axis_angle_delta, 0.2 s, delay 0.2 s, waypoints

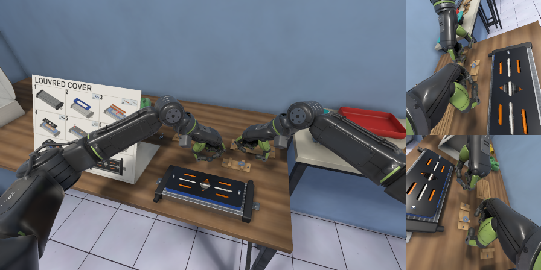R 567 -3 70, 0 -1 -100, 34 94 -1, 19, tips 17 23 107, 17 70 108, 6 43 74, -10 40 66, -22 39 59. L 516 123 67, -1 -2 -100, -53 85 -1, 6, tips 18 -32 107, 18 -61 108, 6 -44 65, -10 -43 57, -22 -41 52. Base. Camera 105 25 526, 73 21 -64, 28 -96 0

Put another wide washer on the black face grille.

right position: 0.6 1.7 -1.8; rotation: 0.55 0.02 -0.84 0.8; gripper: 1.9; thumb: -0.1 -0.1 -0.1; index: 0.0 -0.1 -0.1; middle: 0.0 0.0 0.0; ring: 0.0 0.0 0.0; little: 0.0 0.0 0.0
left position: -6.3 7.3 -0.1; rotation: 0.01 0.02 1.00 15.1; gripper: 0.0; thumb: 0.0 -0.1 -0.2; index: 0.1 0.4 -0.2; middle: 0.0 0.0 0.0; ring: 0.0 0.0 0.0; little: 0.1 0.1 0.0
base: 0.0 0.0 0.0
